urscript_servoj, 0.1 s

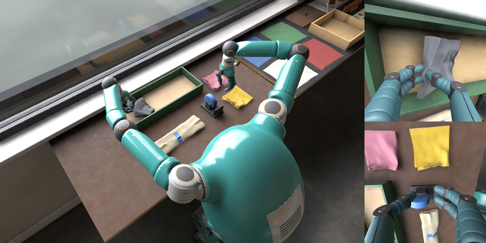R joints 112 99 -76 119 -75 88 46, 433 -328 161, 0 1 -100, -100 0 0, 36, tips 0 -27 146, 12 26 147, -12 26 147. L joints 111 35 -73 33 -77 82 -69, 697 118 69, 0 -28 -96, -1 -96 28, 0, tips 0 7 143, 12 -9 145, -12 -9 145. Torso joints 376. Base. Camera -185 440 1119, 48 -37 -80, -63 -78 -2
servoj([1.9606, 1.7229, -1.3316, 2.0804, -1.3025, 1.5291, 0.8037]) # right
rq_move(183) # right
set_thumb([0.000, -0.027, 0.146]) # right
set_index([0.012, 0.026, 0.147]) # right
set_middle([-0.012, 0.026, 0.147]) # right
servoj([1.9297, 0.6130, -1.2663, 0.5835, -1.3362, 1.4362, -1.2110]) # left
rq_move(255) # left
set_thumb([0.000, 0.007, 0.143]) # left
set_index([0.012, -0.009, 0.145]) # left
set_middle([-0.012, -0.009, 0.145]) # left
set_torso([0.376])
set_base([0.000, 0.000, 0.0000])

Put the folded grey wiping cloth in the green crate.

servoj([1.9398, 0.5904, -1.3087, 0.5657, -1.3784, 1.4480, -1.1981]) # left
set_thumb([0.000, -0.002, 0.139]) # left
set_index([0.012, -0.001, 0.142]) # left
set_middle([-0.012, -0.001, 0.142]) # left
